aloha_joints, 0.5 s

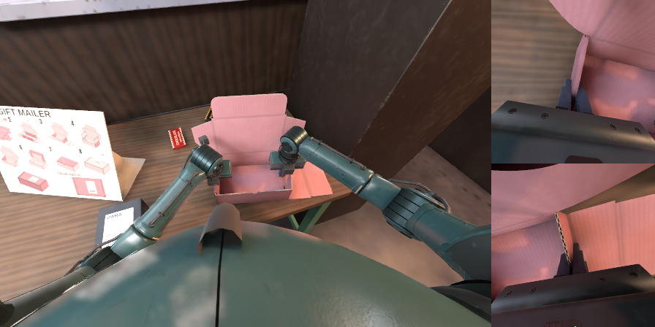R joints 38 27 -52 82 38 -83 42, 505 -181 801, 16 -2 -99, -4 -100 1, 3. L joints 24 7 -41 93 6 -88 41, 491 59 834, 41 0 -91, -1 -100 0, 8. Torso joints 463. Base. Head -5 52. Camera 102 -7 1385, 62 -6 -78, -9 -100 0
[0.414, 0.127, -0.719, 1.616, 0.098, -1.528, 0.708, 0.08, 0.656, 0.473, -0.909, 1.433, 0.668, -1.453, 0.731, 0.02, 0.463, 0.000, 0.000, 0.000, -0.092, 0.902]

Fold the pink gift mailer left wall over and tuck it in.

[0.406, 0.121, -0.731, 1.560, 0.090, -1.488, 0.710, 0.07, 0.653, 0.478, -0.910, 1.440, 0.670, -1.438, 0.717, 0.16, 0.463, 0.000, 0.000, 0.000, -0.092, 0.902]
